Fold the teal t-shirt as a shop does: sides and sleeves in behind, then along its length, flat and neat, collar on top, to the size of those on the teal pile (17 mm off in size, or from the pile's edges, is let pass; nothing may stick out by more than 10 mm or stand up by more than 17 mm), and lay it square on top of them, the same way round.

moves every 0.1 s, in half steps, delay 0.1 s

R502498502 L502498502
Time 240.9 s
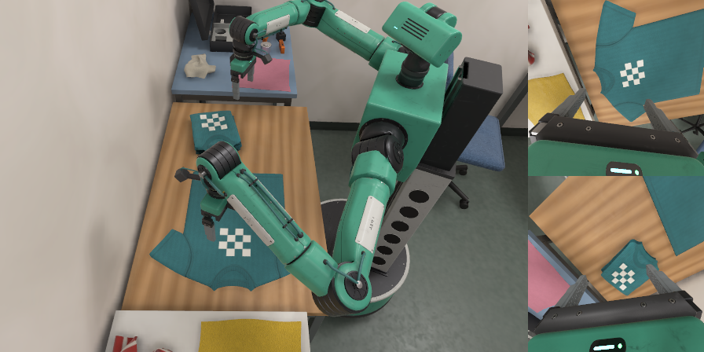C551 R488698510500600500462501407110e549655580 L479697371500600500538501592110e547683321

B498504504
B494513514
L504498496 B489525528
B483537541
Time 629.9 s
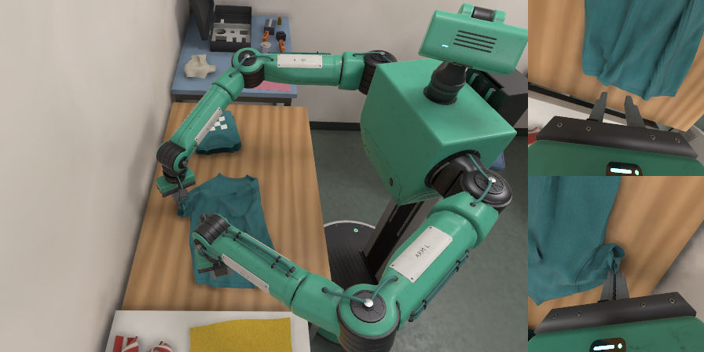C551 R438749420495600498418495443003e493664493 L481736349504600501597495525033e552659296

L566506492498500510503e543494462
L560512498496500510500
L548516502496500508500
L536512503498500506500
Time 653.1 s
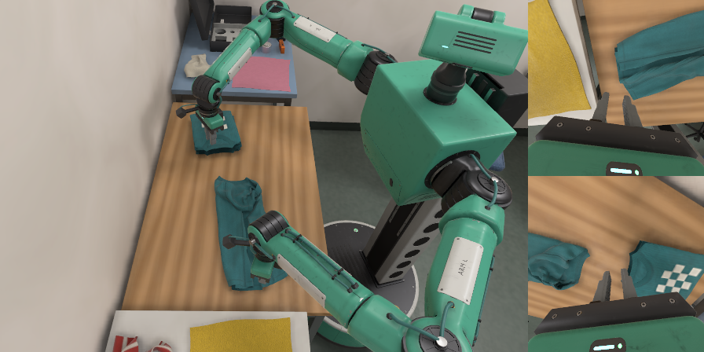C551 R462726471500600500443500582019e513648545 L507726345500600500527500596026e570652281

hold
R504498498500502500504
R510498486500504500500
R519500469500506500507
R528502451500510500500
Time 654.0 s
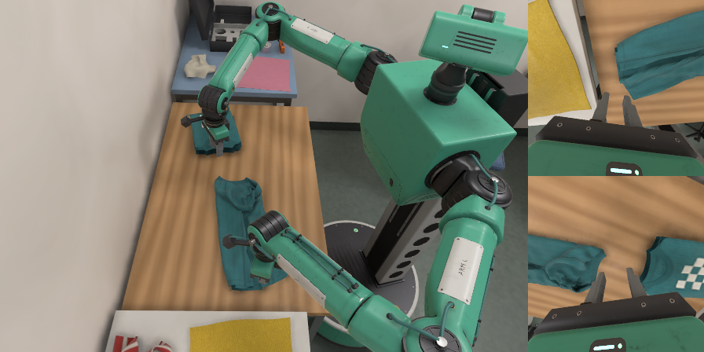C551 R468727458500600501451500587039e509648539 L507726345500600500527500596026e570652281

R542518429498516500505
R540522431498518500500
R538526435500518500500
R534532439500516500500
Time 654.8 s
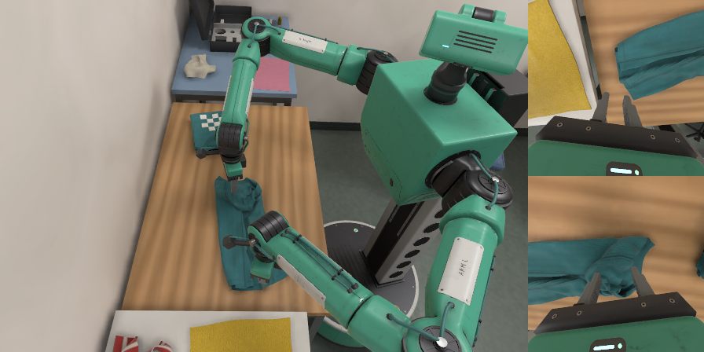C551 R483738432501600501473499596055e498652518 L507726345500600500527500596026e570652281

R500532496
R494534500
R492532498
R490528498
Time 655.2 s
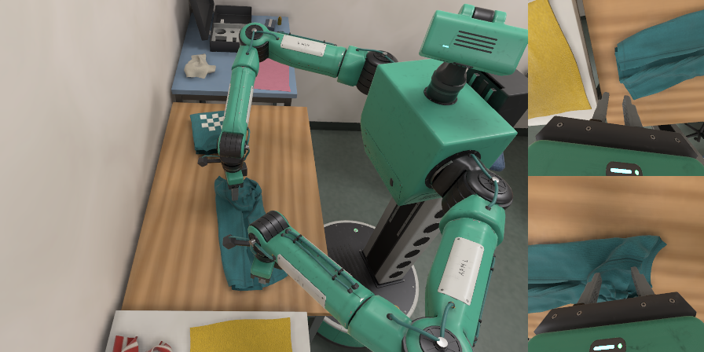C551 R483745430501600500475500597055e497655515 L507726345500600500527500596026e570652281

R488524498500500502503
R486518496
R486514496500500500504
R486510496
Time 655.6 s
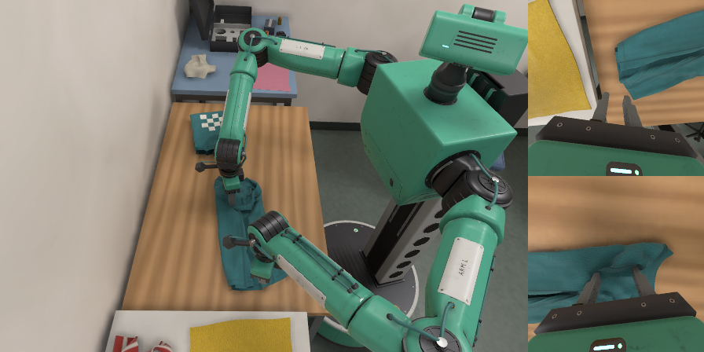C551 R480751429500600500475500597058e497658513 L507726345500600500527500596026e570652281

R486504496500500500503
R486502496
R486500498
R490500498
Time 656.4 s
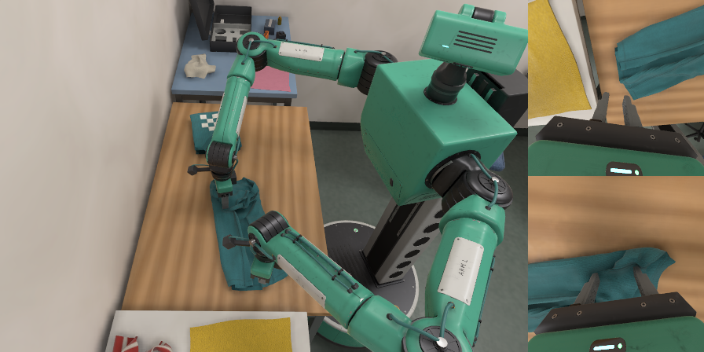C551 R475752428501600500474500597064e496660511 L507726345500600500527500596026e570652281

R500456502
R498444506e502470506
R496436514500498500490e504464512
R489438532500496500500
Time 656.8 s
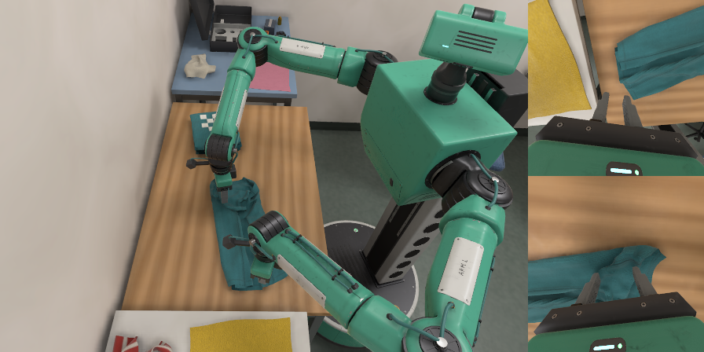C551 R475745428501600500474500597061e497655513 L507726345500600500527500596026e570652281

R480446555500492500492
R473454575500490500500
R467458585500490500494
R465468587500490500500
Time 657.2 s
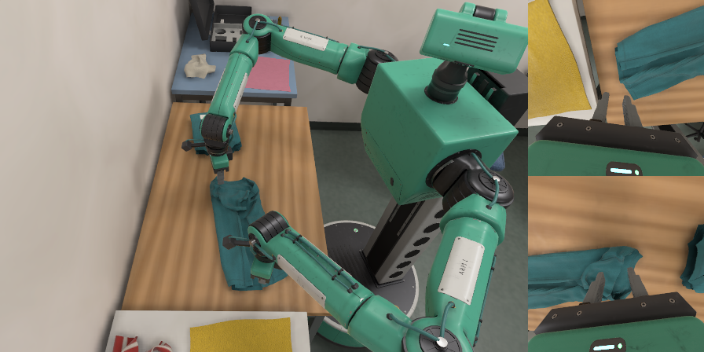C551 R470732438500600500470500595043e500649522 L507726345500600500527500596026e570651281

R467474583500490500495
R469482579500490500500
R473486573500490500500e521496535
R478492559502492500500
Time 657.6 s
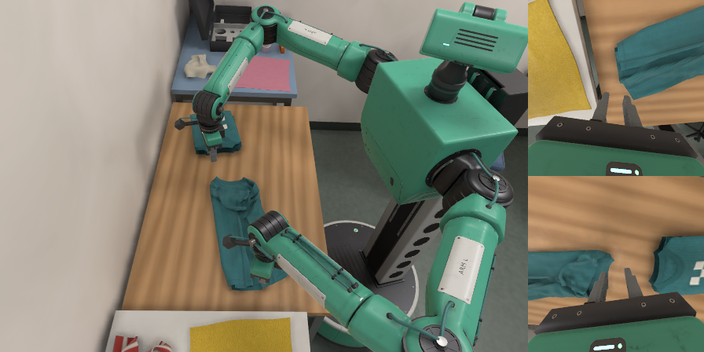C551 R464727454500600500464500593032e506648535 L507726345500600500527500596026e570651281

R484494545502494502500
R493496524500496500500
R498498510500498500497
R502498500500500500497
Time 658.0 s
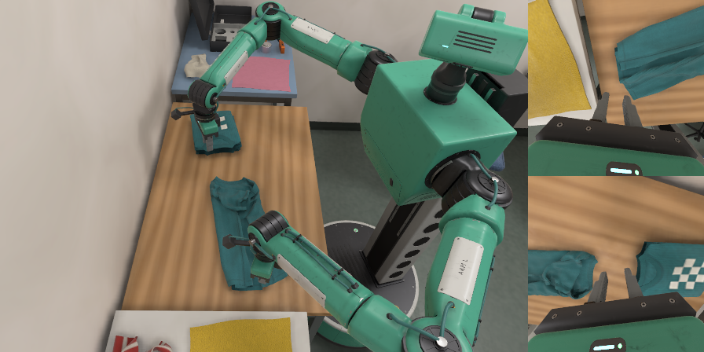C551 R459726465500600500458500591032e510648540 L507726345500600500527500596026e570652281

hold
hold
hold
R516500489500502500497
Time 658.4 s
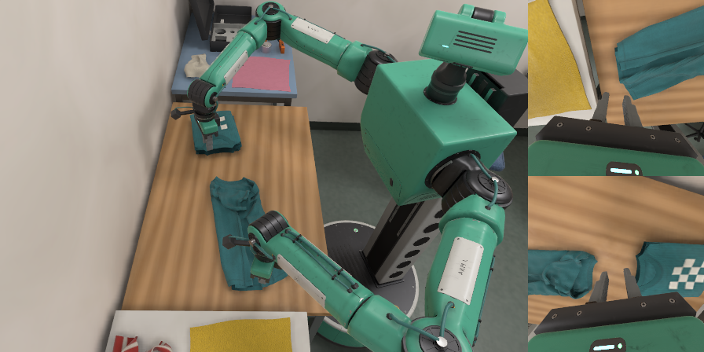C551 R459726465500600500458500591029e510648541 L507726345500600500527500596026e570652281

R531500477500502500489
R547504464500504500500
R557506456500508500491
R566512452500510500500
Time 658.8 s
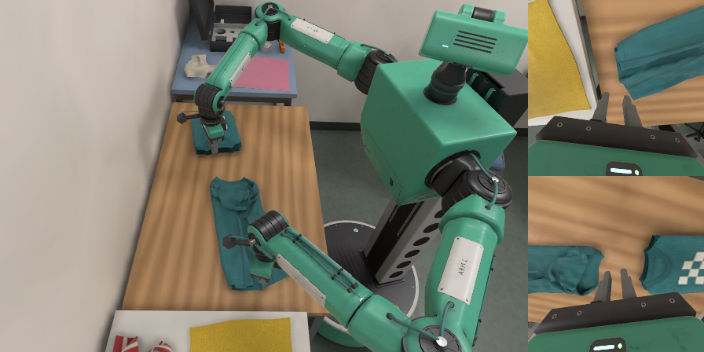C551 R466727460501600500460500592009e509648540 L507726345500600500527500596026e570652281

R572514449500508500492
R576518451500508500500e485496475
R576518453500508500500e483498469
R574522455500510500500
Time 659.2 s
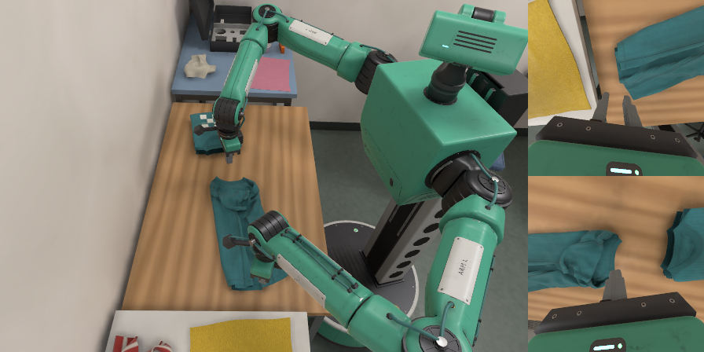C551 R481730450500600500467500594000e507648536 L507726345500600500527500596026e570652281

R573528457500508500500
R569532462500508500500
R563532466500506500500
R553528472498504500500
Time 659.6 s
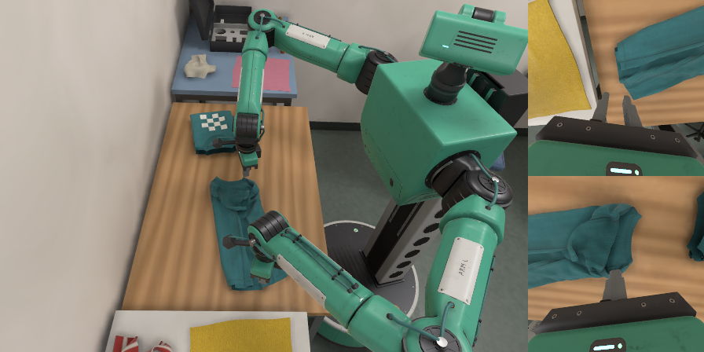C551 R495736441500600501472499596000e503650529 L507726345500600500527500596026e570652281

R539524481498504500500
R522532491
R508540498
R494540506
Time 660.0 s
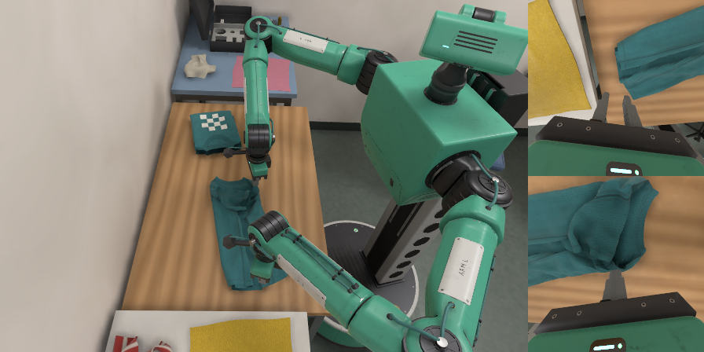C551 R502743438500600500475500597000e501654525 L507726345500600500527500596026e570652281

R486534512e500514502
R481530519e502512504
R479526523500500500500e502512510
R481522523e504512512
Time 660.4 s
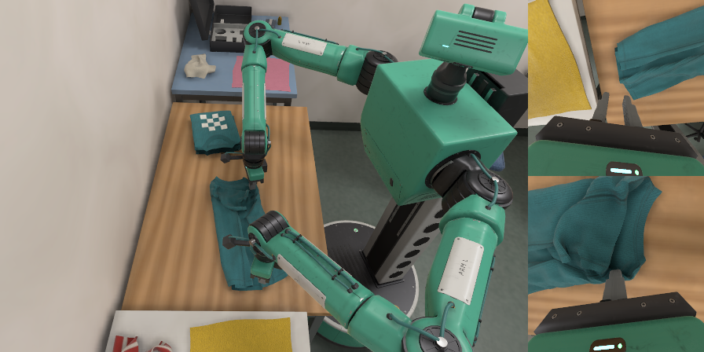C551 R499750440500600500474500597000e501657525 L507726345500600500527500596026e570652281

R483516523
R491510522
R495504524
R501500526
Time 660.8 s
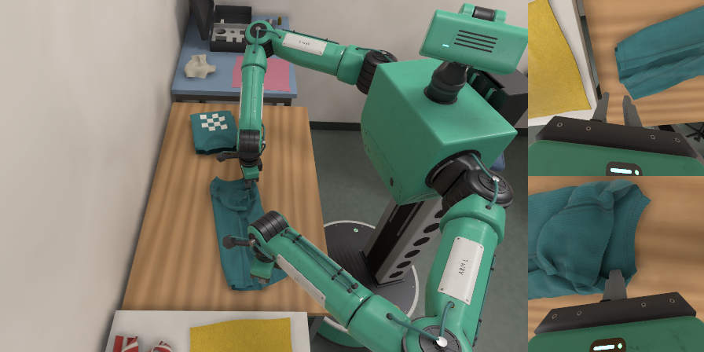C551 R496753444500600500475500597000e502659528 L507726345500600500527500596026e570652281

R501498526
R501498524
R503498522
R505498518
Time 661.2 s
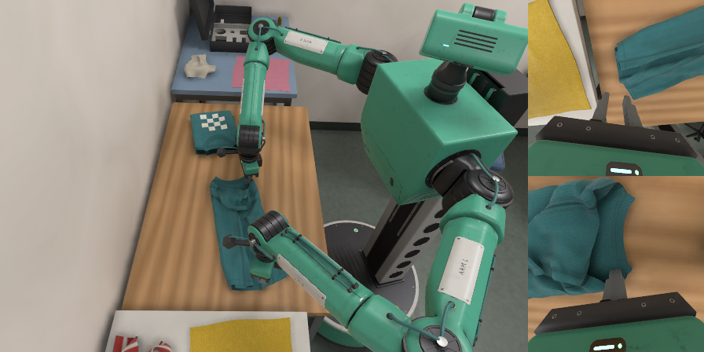C551 R495754449500600500475500597000e505659533 L507726345500600500527500596026e570652281

R503496516
R502490510
R502478504500500500510
R500466500500500500507
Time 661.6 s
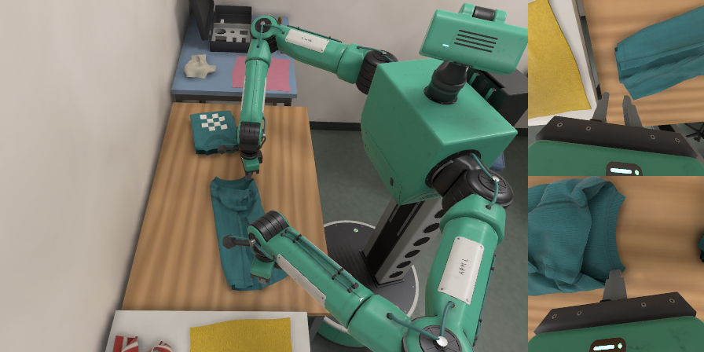C551 R496753452500600500474500597000e506658536 L507726345500600500527500596026e570652281

R500456500500500500503e502476500
R496448504
R488440508500500500514
R471440515500498500500
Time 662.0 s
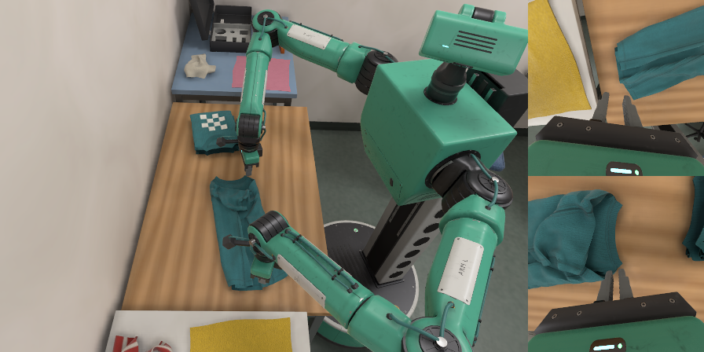C551 R495745453500600500474500597011e508654538 L507726345500600500527500596026e570652281

R453446522502496500508
R435454528
R423460533500496500506
R419468535e506488508
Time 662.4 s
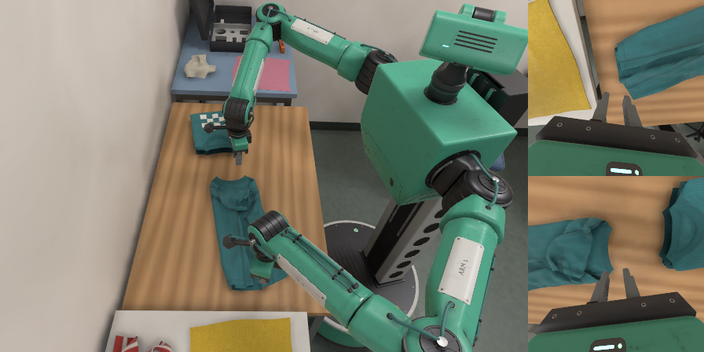C551 R484733457500600500472500596032e510649541 L507726345500600500527500596026e570652281

R419472533500496500500e500488498
R425480527500496500500
R431484518500496502504
R444490512500496502500
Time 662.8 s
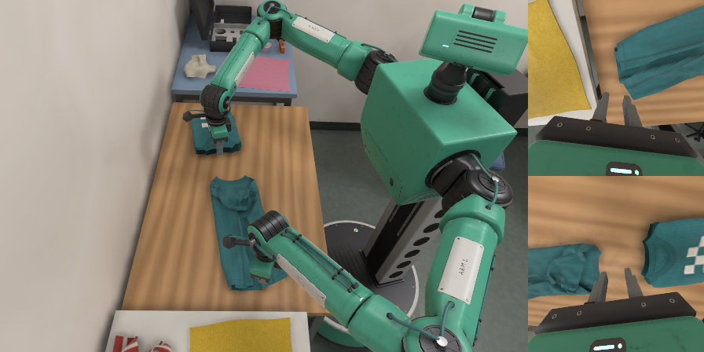C551 R467728464501600500470501595036e511647542 L507726345500600500527500596026e570652281

R458494509
R478496505
hold
hold
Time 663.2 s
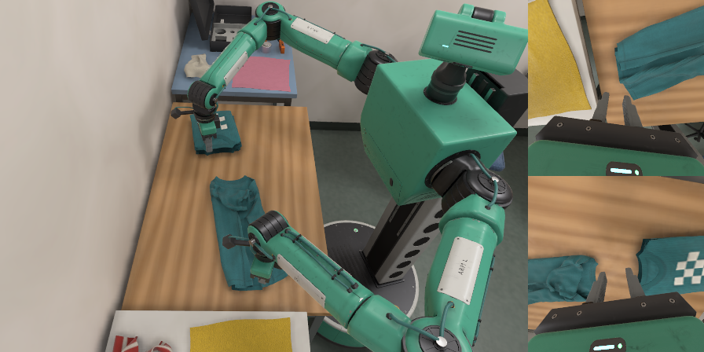C551 R459727465500600500468500595036e510648540 L507726345500600500527500596026e570652281

hold
R502500498 L503498518500496500500
R502500496502500498503 L501498538500492502503
R502500494 L500500560500490502500
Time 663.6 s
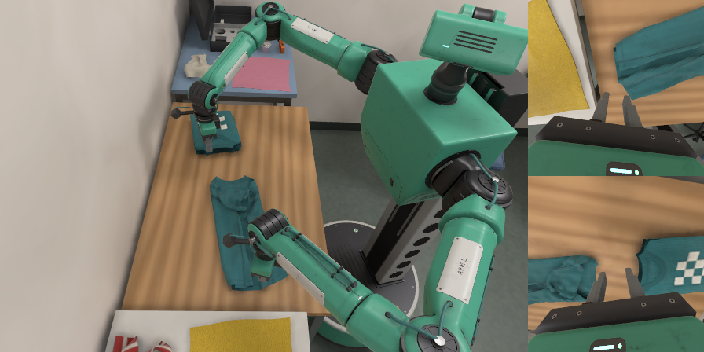C551 R459727465500600500468500595036e510648540 L507726348500600500525500597026e570652281

R502500492 L499500572500486502503
R504500490500502498500 L499500586500484502500
R504500488 L499500592500482504503e440498550
R504502488500502498500 L497500594500482504500e436498560
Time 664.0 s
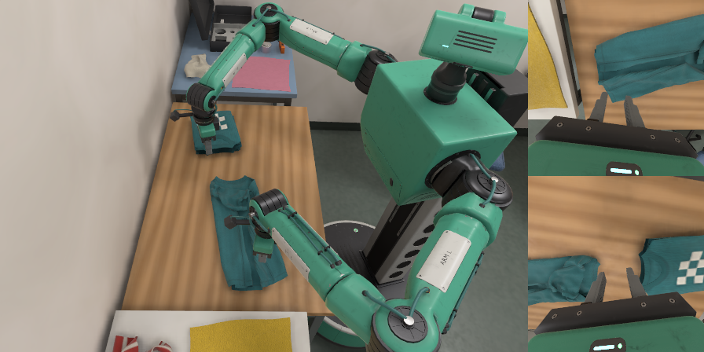C551 R459727463502600501469500595039e508648538 L506726364498600500515500599035e560652288

R504502486502502498504 L497500594500482504500e438500562
R504504486502502498500 L497502594500482502500e442506562
R503502484500502498506 L495500592502484504505e444502568
R505504484500502498500 L493502592502484504500
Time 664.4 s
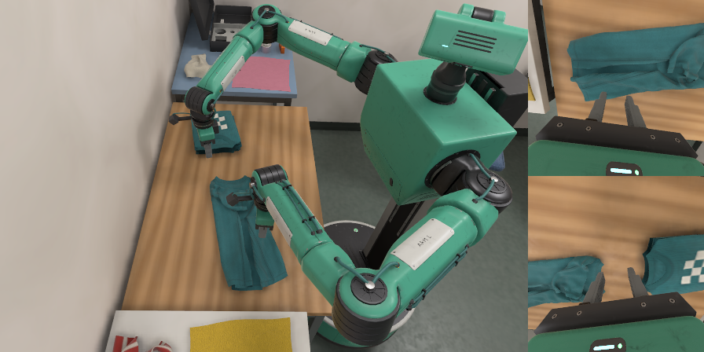C551 R460729460504600501470500595045e507648535 L505726384496600499502501600040e547652301

R505504484500502498500 L491502592500482504503
R505506482502502498500 L493504594500484502500
R505506482502502498504 L493504594500488502504
R507506480500502498500 L491508596500490504500e457506590
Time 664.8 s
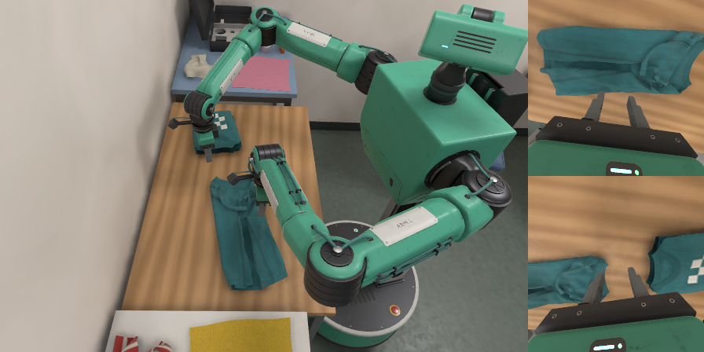C551 R460730457505600502471500596045e505649532 L503727401495600499491500600043e537653317

R507506478500502498503 L489510598500490504503
R507508478500502498500 L489512598500488504500
R509512476502502498500e487502472 L489514594500488504504
R509514476 L487518591500490504500
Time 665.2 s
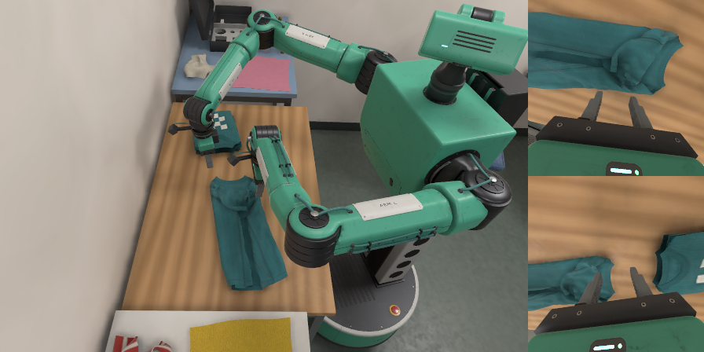C551 R461732453507600502473500596052e503650529 L500730424493600498482501598054e528655336

R509516476500502498505 L487522585502490502503
R511522476 L487530579500492502500e487524585
R511532476498502498503 L486538571498494502503
R509544480496500498500 L488554556496498502500
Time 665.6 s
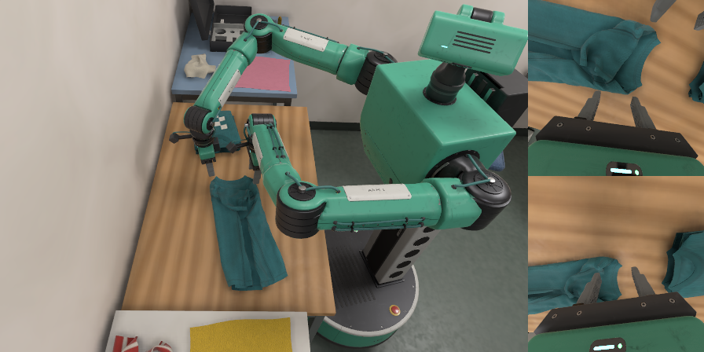C551 R463737448509600502474500597060e501651524 L497736442492600497476501597060e525659354

R507554484494500498500 L491564540496500500500
R506552490 L495558518
R504544496 L500546504
R502534498e494512488 L502534498
